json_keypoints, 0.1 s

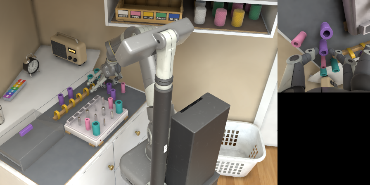R 688 -194 875, 21 0 -98, 25 97 6, 29, tips 0 -28 176, 30 125 157, 0 25 178, -30 121 160. Base. Camera -505 680 1986, 57 -53 -62, -68 -74 1
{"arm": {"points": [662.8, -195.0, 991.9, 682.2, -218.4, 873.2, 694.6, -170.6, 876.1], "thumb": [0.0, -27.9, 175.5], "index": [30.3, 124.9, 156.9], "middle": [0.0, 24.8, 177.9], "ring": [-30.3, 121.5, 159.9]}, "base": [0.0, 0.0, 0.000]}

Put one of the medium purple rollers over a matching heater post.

{"arm": {"points": [663.0, -195.0, 992.1, 684.7, -210.1, 873.9, 692.8, -178.9, 875.9], "thumb": [0.0, -24.5, 175.5], "index": [30.3, 124.7, 157.6], "middle": [0.0, 21.4, 177.9], "ring": [-30.3, 124.7, 156.7]}, "base": [0.2, 0.0, 0.000]}
